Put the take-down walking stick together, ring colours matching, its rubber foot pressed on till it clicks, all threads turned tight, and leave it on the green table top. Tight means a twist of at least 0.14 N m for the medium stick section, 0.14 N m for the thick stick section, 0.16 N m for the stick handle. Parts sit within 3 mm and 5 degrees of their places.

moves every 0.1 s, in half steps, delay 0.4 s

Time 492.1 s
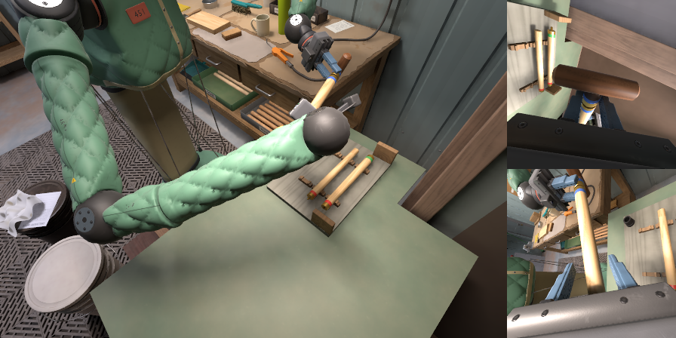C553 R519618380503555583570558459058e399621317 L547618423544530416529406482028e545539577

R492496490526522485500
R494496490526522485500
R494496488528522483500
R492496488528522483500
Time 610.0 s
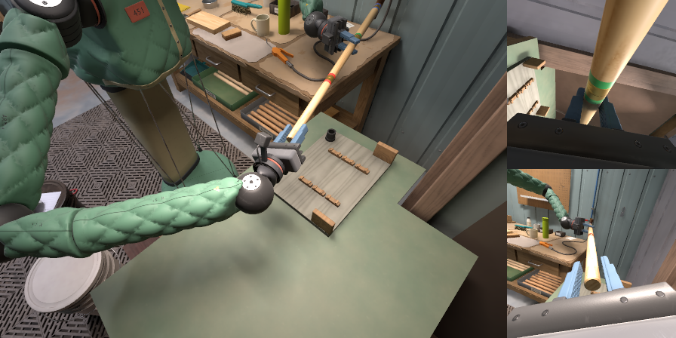C553 R512614369551501586579461453033e359607303 L571617460549500413500400500025e523562620

R498496500527500543500
R498496500548502577500
R498496500558502595500e518456486
R498496500560502599500
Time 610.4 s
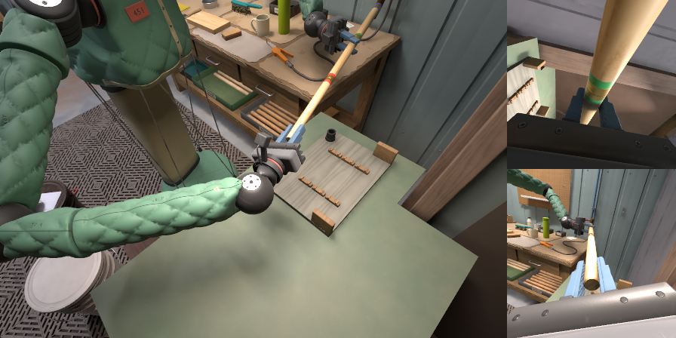C553 R512615369551501586580462453020e359607303 L571617460549500413500400500025e523562620

R498496500560502601500
R496498502560502601500e522454488
R496498502558502599500
R498496500558502597500
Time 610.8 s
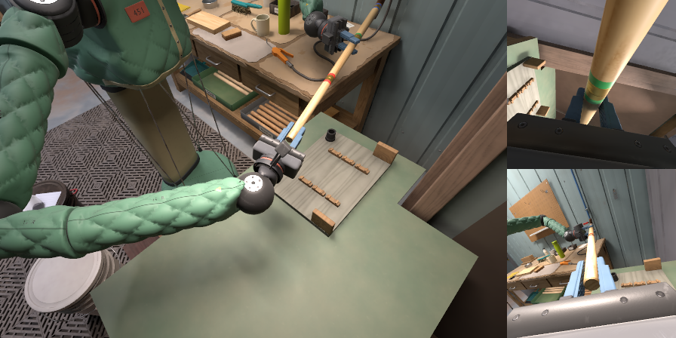C553 R512614369551501586583525451020e360600301 L571617460549500413500400500025e523562620

R498496500558500599500e528458493
R498496500560500599500
R496496502560502599500e528452493
R496498502560500599500
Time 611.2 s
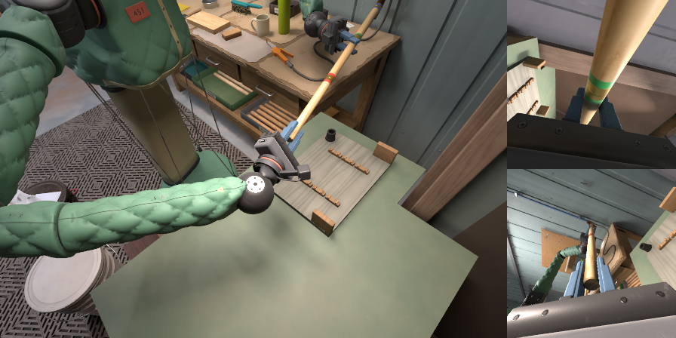C553 R512615369551501586539589476020e362589298 L571617460548500412500400500025e523562621

R498494500560500601500
R498496500558500597500
R498496500558500597500e536456499
R496496502560500599500
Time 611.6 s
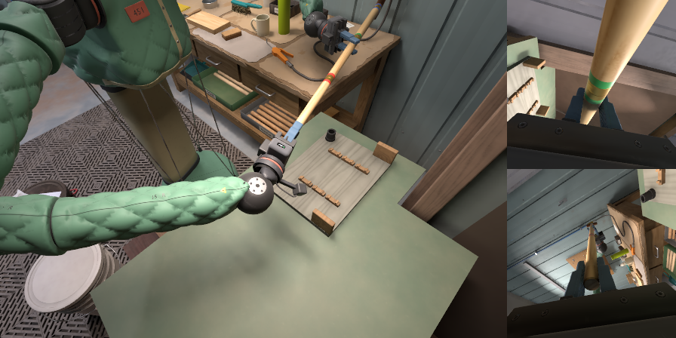C553 R512615369551502586468593517020e364580296 L571617460548500412500400500025e523562620

R498496502560500599500e538454501
R496496502560502601500
R498494500558502597500e540454503
R498496500558502597500
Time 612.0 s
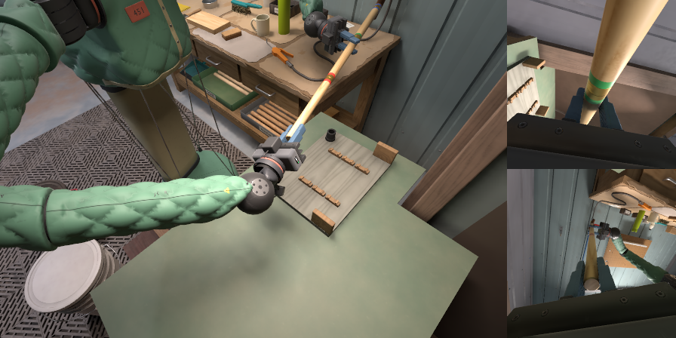C553 R512615369551502586420537547020e368569295 L571616460549500413500400501025e523562620

R498496500560502597500e542452507
R498498500560502599500
R498496500558500597500
R498496500560500597500e550450513
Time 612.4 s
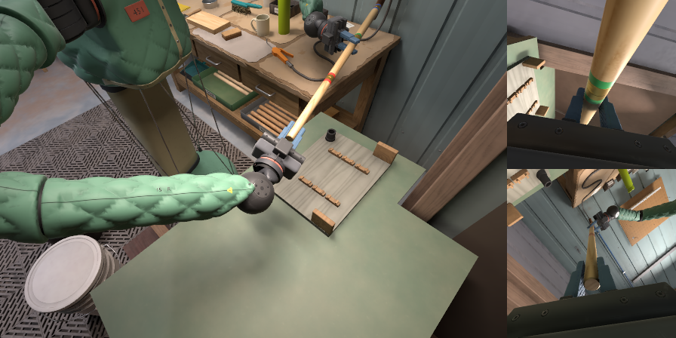C553 R512614369551502586423455546020e372559295 L571617460549500413500400501025e523561620

R496496502560500599500
R498496502558500597500
R498496500560500599500e552452519
R496496500556500589500
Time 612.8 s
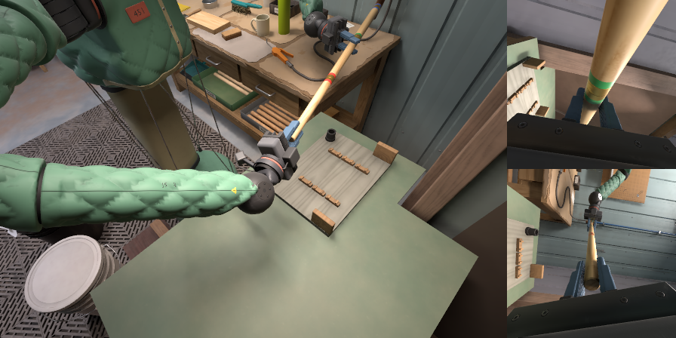C553 R513614369551501586478403514020e378548297 L571617460549500413500400500025e523562621

R496496500535500555500
hold
hold
R496496500502500498513
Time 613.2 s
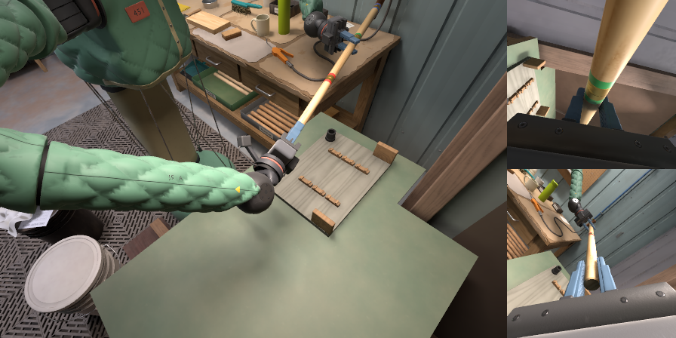C553 R513614369551502586547416474020e386536299 L571617460549500413500400500025e523562620

hold
hold
hold
hold
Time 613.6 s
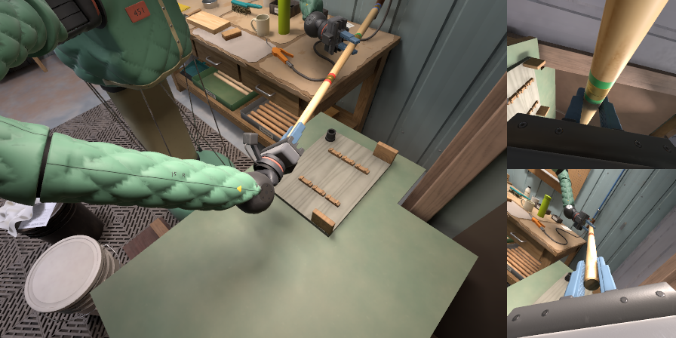C553 R513614369551502586559427466020e389532301 L571617460549500413500400500025e523562620

R496498498485500474500e510514500
R496498498463500437500
R496498498446498409500
R496498498442498401500
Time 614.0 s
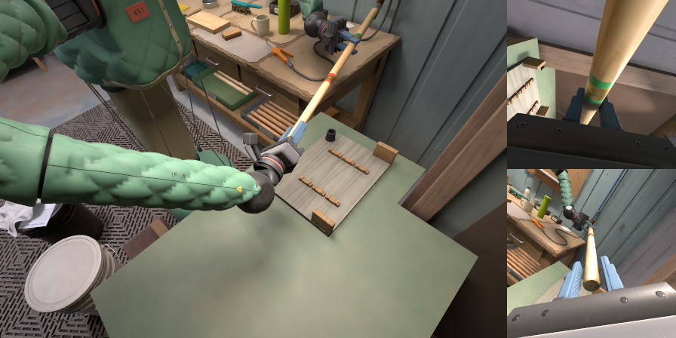C553 R513614369551501586559427466033e389532301 L571617460549500413500400500025e523562620

R496496498442498401500e480560488
R496498500442500401500
R498496500442500399500e482554492
R498498500442500403500
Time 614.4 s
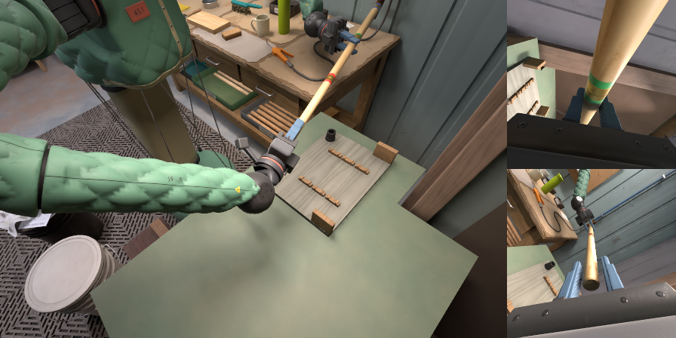C553 R513614369551501586517402491033e384538299 L571617460549500413500400500025e523562620

R498496500440498399500
R496498500442498399500
R496498498444498401500e490554498 Le510500486
R496498498442500401500
